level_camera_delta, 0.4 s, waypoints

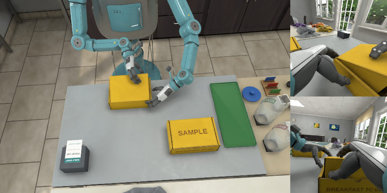R -79 1054 791, 55 65 -51, -30 -42 -86, 62, tips 15 8 124, 21 81 125, 5 88 126. L -24 1102 696, -69 67 28, 38 0 93, 79, tips 15 1 124, 21 -93 126, 4 -94 125. Base. Camera 1950, -4 84 53, 100 5 0

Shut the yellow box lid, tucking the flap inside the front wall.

R501518509511501496514t500494500i500510500m498506500 L500500500500500500501t500500500i500499499m500500500 B500500500
